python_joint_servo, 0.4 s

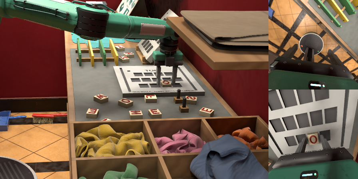R joints 79 53 -90 67 -93 79 -55, 685 -484 43, 0 0 -100, 93 -36 0, 50. L joints 102 32 -79 132 109 -95 111, 359 83 284, 0 0 -100, 17 -99 0, 110. Torso joints 613. Base. Camera -250 -1805 636, 48 80 -37, 87 -50 4
right.servo_j([1.380, 0.920, -1.573, 1.169, -1.615, 1.379, -0.953])
right.gripper.move(0.050)
left.servo_j([1.789, 0.567, -1.388, 2.304, 1.909, -1.664, 1.937])
left.gripper.move(0.110)
torso.move(0.613)
base.move(0.000, 0.000, 0.000)

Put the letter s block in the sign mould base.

right.servo_j([1.395, 0.924, -1.568, 1.176, -1.614, 1.397, -0.952])
left.servo_j([1.789, 0.567, -1.387, 2.305, 1.909, -1.664, 1.938])
